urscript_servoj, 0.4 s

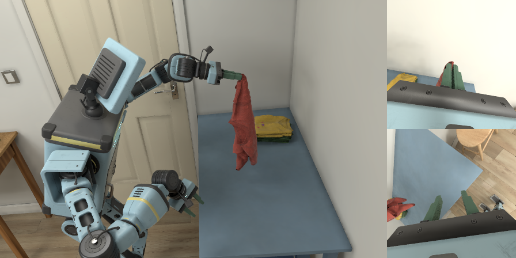R joints 105 67 -83 130 -109 73 -71, 458 -256 203, 42 16 -89, -61 -69 -40, 47. L joints 130 20 -74 87 39 -80 64, 663 75 568, 96 -1 -27, -2 -100 0, 3. Torso joints 453. Base. Camera 556 -1100 1157, -7 82 -57, 99 1 -11
servoj([1.8270, 1.1735, -1.4487, 2.2720, -1.9097, 1.2758, -1.2378]) # right
rq_move(147) # right
servoj([2.2608, 0.3480, -1.3000, 1.5147, 0.6801, -1.3914, 1.1083]) # left
rq_move(248) # left
set_torso([0.453])
set_base([0.000, 0.000, 0.0000])

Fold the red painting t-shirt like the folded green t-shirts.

servoj([1.8296, 1.0935, -1.4537, 2.2979, -2.0313, 1.2641, -0.8395]) # right
rq_move(133) # right
servoj([2.2628, 0.3477, -1.2991, 1.5150, 0.6800, -1.3921, 1.1079]) # left
rq_move(241) # left
set_base([0.000, 0.000, 0.0001])
